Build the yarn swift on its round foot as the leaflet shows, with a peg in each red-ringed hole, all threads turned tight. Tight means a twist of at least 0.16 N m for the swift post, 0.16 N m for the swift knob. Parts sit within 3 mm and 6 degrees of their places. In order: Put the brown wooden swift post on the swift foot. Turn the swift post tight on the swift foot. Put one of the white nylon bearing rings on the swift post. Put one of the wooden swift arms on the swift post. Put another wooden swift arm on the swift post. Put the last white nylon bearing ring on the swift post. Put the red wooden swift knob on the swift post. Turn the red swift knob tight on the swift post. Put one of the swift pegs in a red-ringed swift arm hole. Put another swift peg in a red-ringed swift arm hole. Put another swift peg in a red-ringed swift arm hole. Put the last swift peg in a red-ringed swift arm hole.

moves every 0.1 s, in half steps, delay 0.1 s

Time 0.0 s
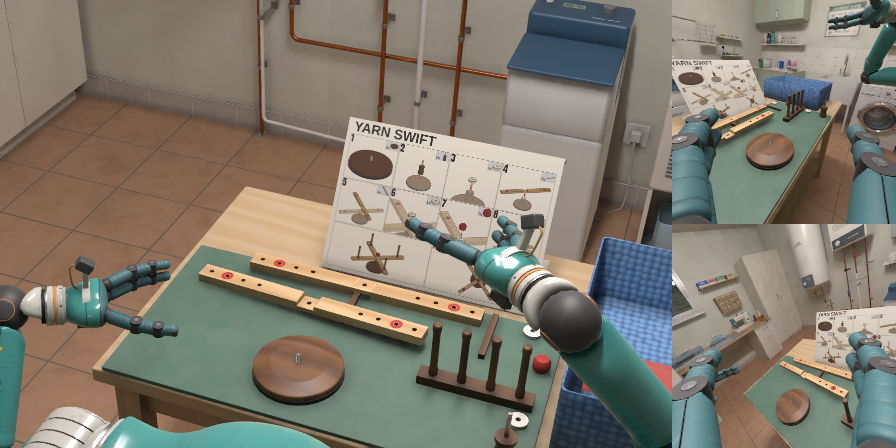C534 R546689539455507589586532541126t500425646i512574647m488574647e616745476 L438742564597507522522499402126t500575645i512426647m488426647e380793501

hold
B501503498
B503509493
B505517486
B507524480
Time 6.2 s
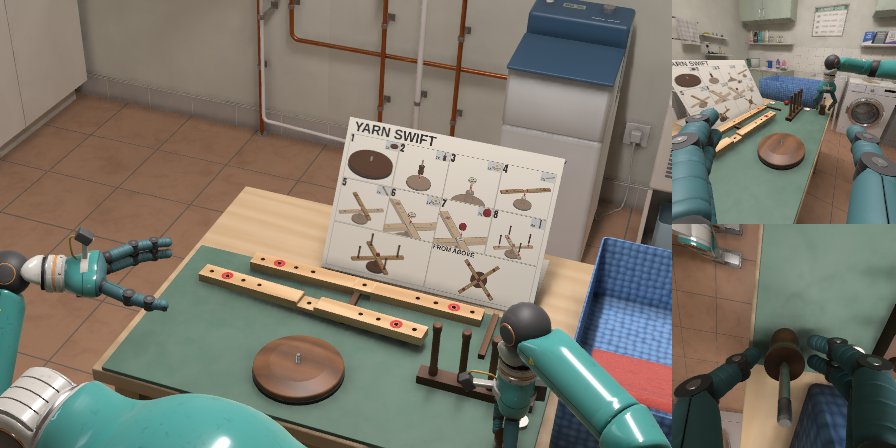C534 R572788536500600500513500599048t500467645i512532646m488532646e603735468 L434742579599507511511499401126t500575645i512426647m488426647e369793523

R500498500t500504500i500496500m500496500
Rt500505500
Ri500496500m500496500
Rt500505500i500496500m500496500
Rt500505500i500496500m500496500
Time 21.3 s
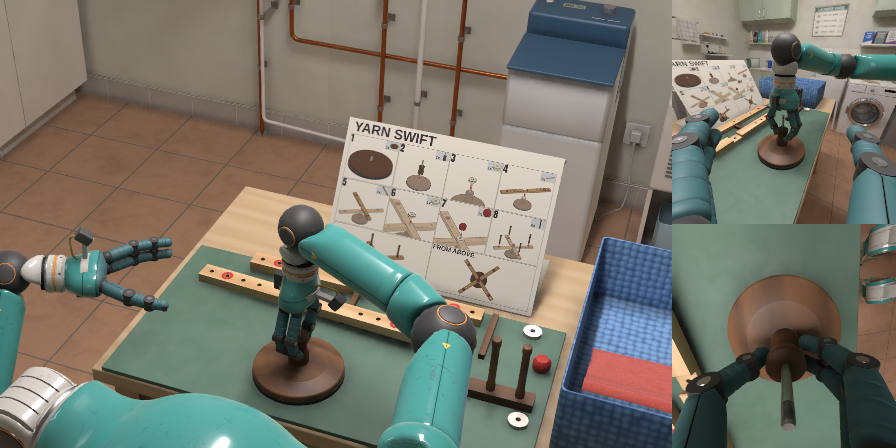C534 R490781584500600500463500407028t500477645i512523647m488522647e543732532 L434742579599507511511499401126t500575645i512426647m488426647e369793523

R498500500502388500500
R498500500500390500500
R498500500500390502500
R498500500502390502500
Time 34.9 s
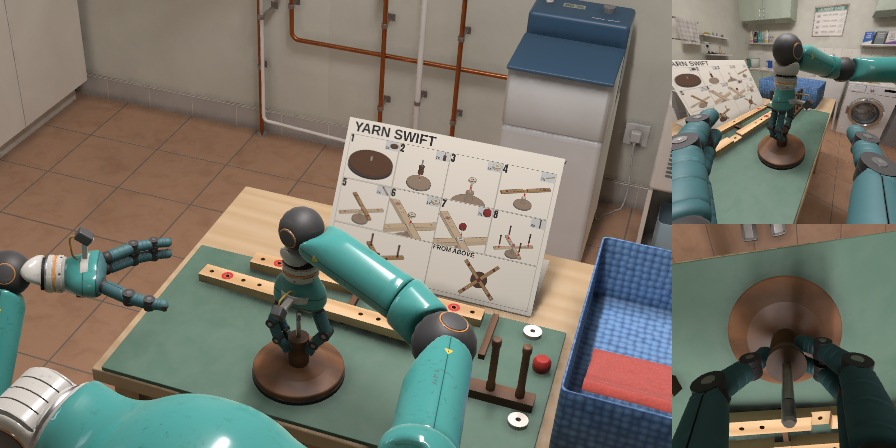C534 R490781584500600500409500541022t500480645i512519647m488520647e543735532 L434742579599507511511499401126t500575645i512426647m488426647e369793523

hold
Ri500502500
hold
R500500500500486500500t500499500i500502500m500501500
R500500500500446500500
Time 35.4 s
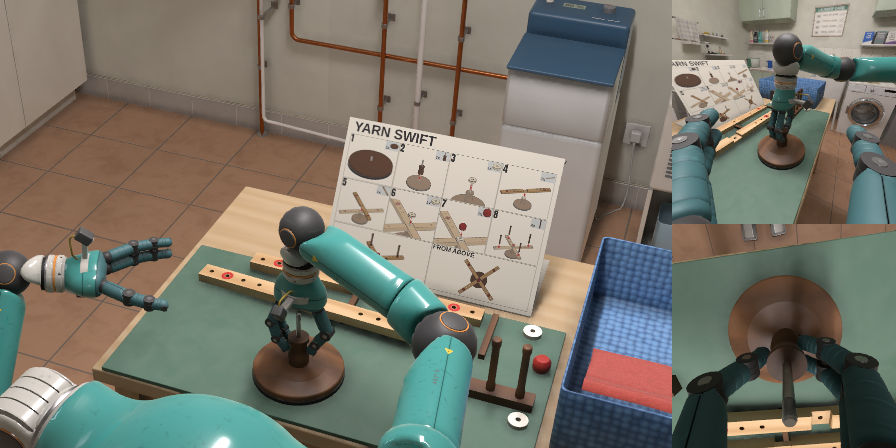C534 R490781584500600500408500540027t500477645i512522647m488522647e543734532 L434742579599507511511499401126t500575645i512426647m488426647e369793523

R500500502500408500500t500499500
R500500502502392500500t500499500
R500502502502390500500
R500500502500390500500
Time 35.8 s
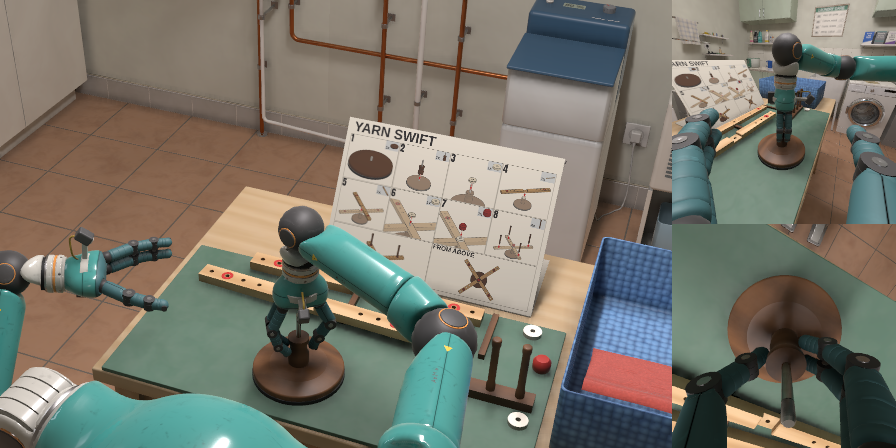C534 R490781584500600500403500474029t500476645i512523647m488523647e543733532 L434742579599507511511499401126t500575645i512426647m488426647e369793523

R500500502500390500500
R498500500502388502500
R498500500502390502500
R498500502502390500500
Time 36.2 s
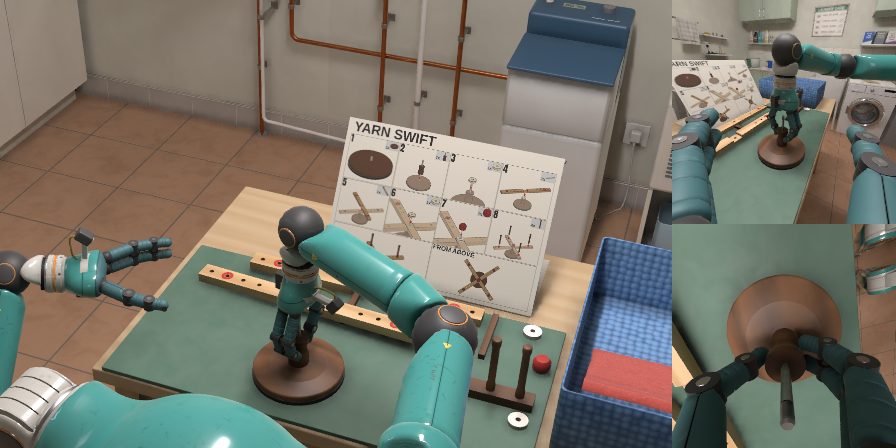C534 R490781584500600500454500411030t500476645i512523647m488523647e543732532 L434742579599507511511499401126t500575645i512426647m488426647e369793523

R498500502500390500500
R498500500500390500500
R498500498502390500500
R498500498502390500500
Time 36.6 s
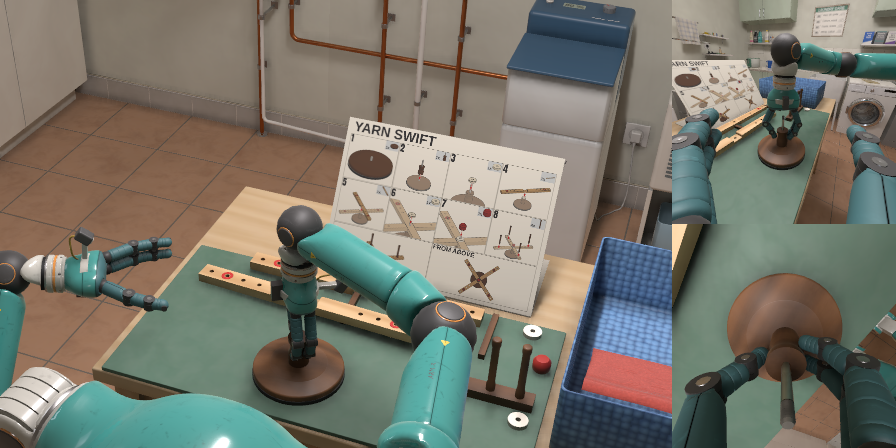C534 R490781584500600500534500406030t500476645i512523647m488523647e543730532 L434742579599507511511499401126t500575645i512426647m488426647e369793523

R498498500502390500500
R498498500500390502500
R500500498500390500500
R500502498502390500500
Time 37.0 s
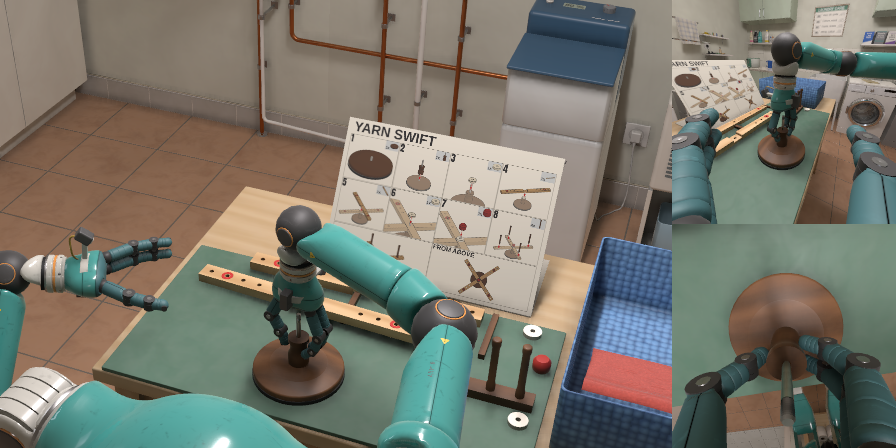C534 R489781584500600500592500461030t500476645i512523647m488523647e543729532 L434742579599507511511499401126t500575645i512426647m488426647e369793523

R500500498502390502500
R500500498500390500500
R502500498500390500500
R500500498500388500500
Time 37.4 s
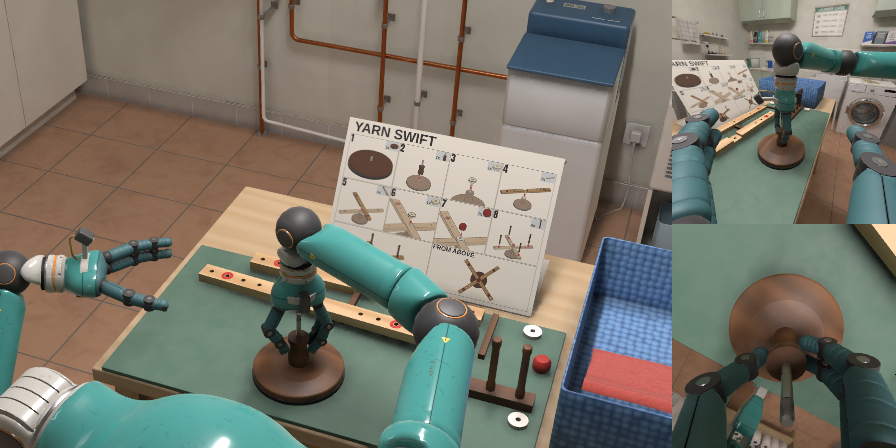C534 R489781584501600500591499541030t500476645i512523647m488523647e543729532 L434742579599507511511499401126t500575645i512426647m488426647e369793523

R502500498502388500500
R502500498502390502500
R502500500500390502500
R500500500500390500500
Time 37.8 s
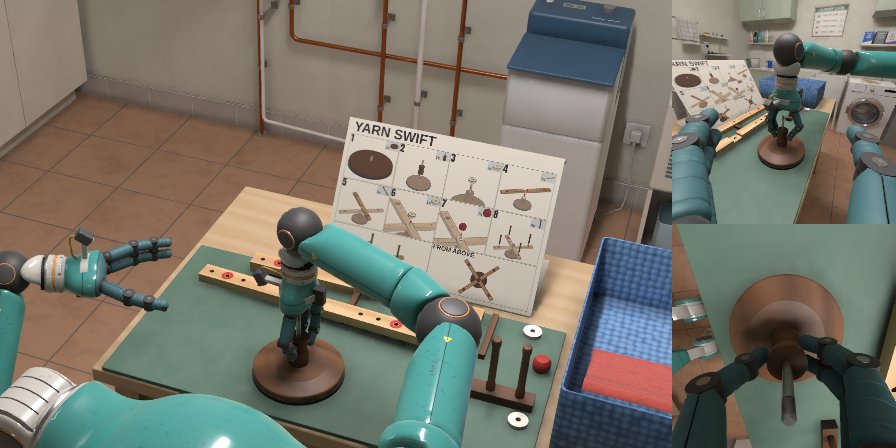C534 R490781583500600500531500595030t500476645i512523647m488523647e544728532 L434742579599507511511499401126t500575645i512426647m488426647e369793523

R500500500502390500500t500505500i500494500m500494500
R502500500502390500500
R502500500500402500500
R500500500500444500500t500505500i500499499m500500499
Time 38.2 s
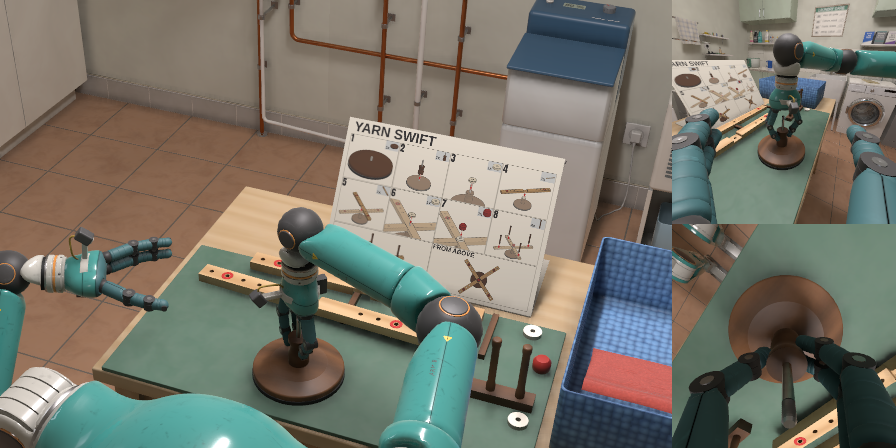C534 R490781584500600501452500588023t500480645i512520647m488520647e544728532 L434742579599507511511499401126t500575645i512426647m488426647e369793523

Rt500508497i500491497m500492497
Rt500521490i500481492m500482493
Rt500531482i500473487m500473488
Rt500531482i500472487m500473488
Ri500473488
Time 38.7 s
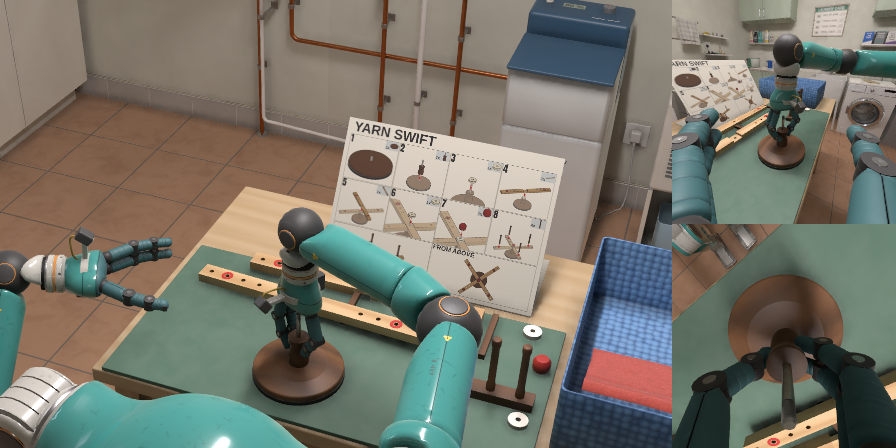C534 R490782584500600500439500579018t500483645i512518646m488518646e544727532 L434742579599507511511499401126t500575645i512426647m488426647e369793523

R498498500500514500500
R498498498498554500500
R498498498498592500500
R498498500498608500500t500527486i500475490m500476490
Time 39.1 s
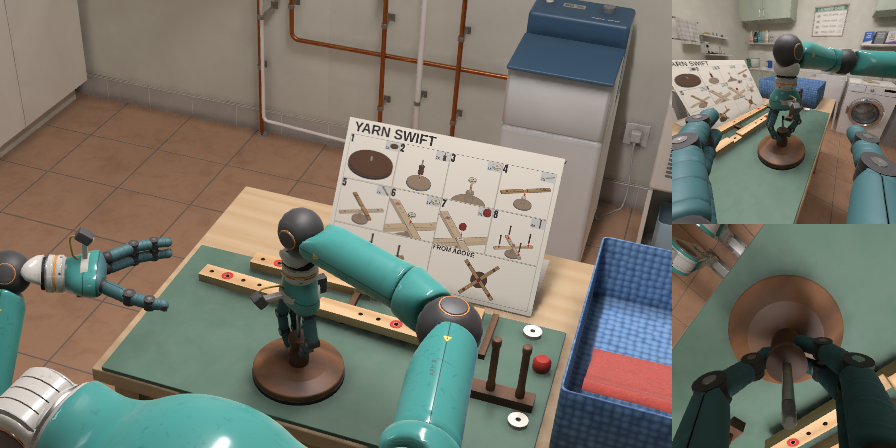C534 R490782584500600500462500593018t500483644i512518646m488518646e544727532 L434742579599507511511499401126t500575645i512426647m488426647e369793523

R498498500498610500500t500530483i500473488m500474488e498508500
R498498500498610500500t500527485i500476490m500476490
R498498500498610498500t500522489i500480492m500481492
R498498500498612498500t500522490m500481493
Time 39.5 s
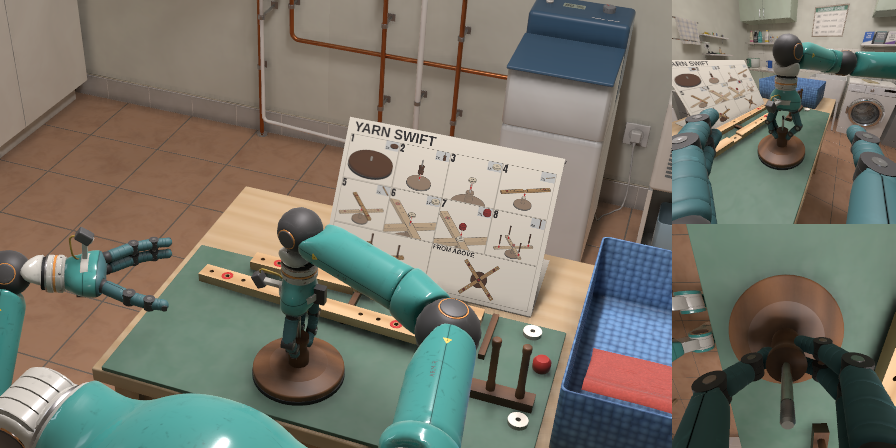C534 R490782584500600500542500591018t500483645i512518646m488518646e544729532 L434742579599507511511499401126t500575645i512426647m488426647e369793523

R498498500500610500500
R500498500500610500500
R500498502498610500500
R500498502498610500500t500525488i500479492m500479492
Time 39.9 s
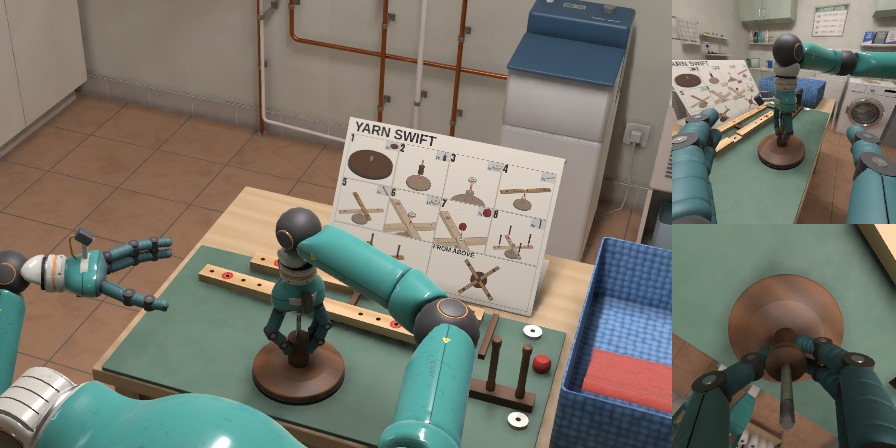C534 R489782584501600501595499530019t500482645i512518646m488518646e543729532 L434742579599507511511499401126t500575645i512426647m488426647e369793523

R500498500498612500500t500523489i500481493m500481493
R500498500500612500500e500510500
R500498500500610500500i500480492m500481492
R502498500500610500500
